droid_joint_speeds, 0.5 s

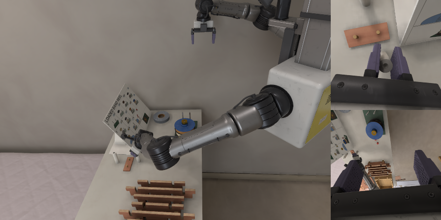R joints 114 7 -85 66 -68 103 -75, 546 29 574, 0 7 -100, -66 -75 -5, 94. L joints 54 62 -83 78 45 -43 -115, 569 539 74, 47 25 -85, 45 -89 -1, 21. Torso joints 454. Base. Camera -307 816 987, 70 -41 -59, -57 -81 -12

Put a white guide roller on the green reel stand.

[0.00, 0.00, 0.00, 0.00, 0.00, 0.00, 0.00, 0.00, 0.10, 0.03, -0.02, 0.18, 0.04, -0.11, -0.07, 0.92, 0.001, 0.000, 0.000, 0.000]
